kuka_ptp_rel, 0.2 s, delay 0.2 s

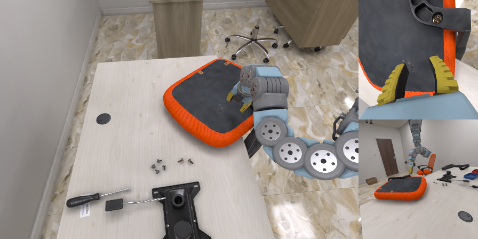R joints 6 -2 -28 36 -61 -32 -137, 470 -116 143, 24 -21 -95, -96 6 -26, 50. Torso joints 372. Base. Camera 242 542 854, 40 -48 -78, -78 -63 -2

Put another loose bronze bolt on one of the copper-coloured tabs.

PTP_REL {A1 -5.26, A2 0.44, A3 -0.84, A4 -0.46, A5 -1.01, A6 -0.11, A7 9.89}
GRIP(49.6)
